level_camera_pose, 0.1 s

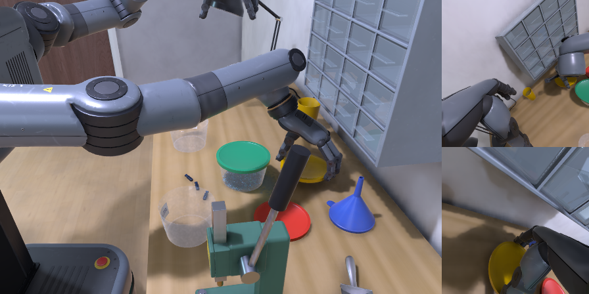R 191 452 642, 2 100 -1, 90 -2 -43, 96, tips 17 -17 120, 29 102 125, 6 105 125, -17 98 121. L 15 177 880, 0 100 0, -100 0 1, 96, tips 17 13 122, 29 -106 123, 6 -107 125, -18 -107 121. Camera 491, -1 54 84, 100 1 0
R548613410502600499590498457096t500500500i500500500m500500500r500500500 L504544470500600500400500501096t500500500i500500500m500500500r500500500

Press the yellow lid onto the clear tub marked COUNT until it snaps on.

R548613411502600499590498457089t500506502m500498500r500499500
